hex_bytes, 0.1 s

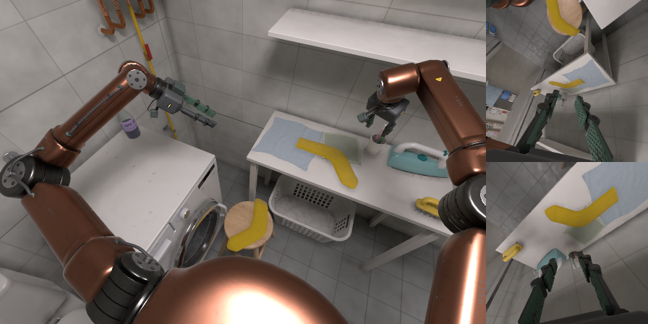R 495 567 590, 36 89 29, -62 0 78, 50. L -119 531 600, 72 68 11, -12 -3 99, 40. Camera 1704, 0 80 60, 100 0 0

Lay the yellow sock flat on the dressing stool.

82B80584E800800800A3A800800800800800800B4F
